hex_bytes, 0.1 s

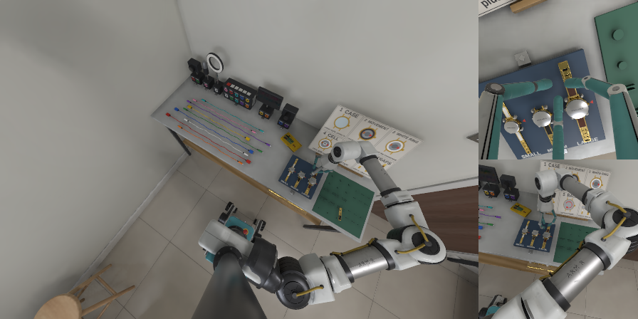R 441 903 278, 0 100 1, 16 1 -99, 22, tips 0 -17 199, 15 9 200, -15 9 199. Base. Camera 950, -1 93 36, 100 1 0

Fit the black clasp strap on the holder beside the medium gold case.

83195080D803802705DED800800800800800800800800800800800800
